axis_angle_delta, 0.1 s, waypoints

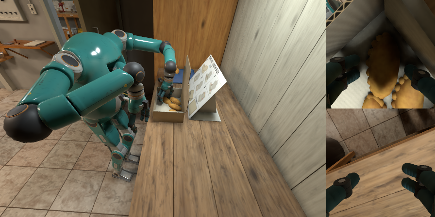R 348 -288 155, 0 0 -100, 17 99 0, 58, tips 0 -38 145, 12 37 147, -12 37 147. L 373 109 24, -11 2 -99, 54 84 -5, 61, tips 0 42 145, 12 -36 146, -12 -37 147. Base. Camera 542 -701 599, -17 76 -62, 97 23 2

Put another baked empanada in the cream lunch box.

right position: 0.0 0.1 0.0; rotation: 0.50 0.36 0.79 0.4; gripper: 5.9; thumb: 0.0 0.1 0.1; index: 0.0 -0.1 0.0; middle: 0.0 0.0 0.0
left position: 0.0 0.0 4.8; rotation: -0.50 -0.86 0.01 0.2; gripper: 5.9; thumb: 0.0 -0.4 0.0; index: 0.0 0.0 0.0; middle: 0.0 0.0 0.0
base: 0.0 0.0 0.0
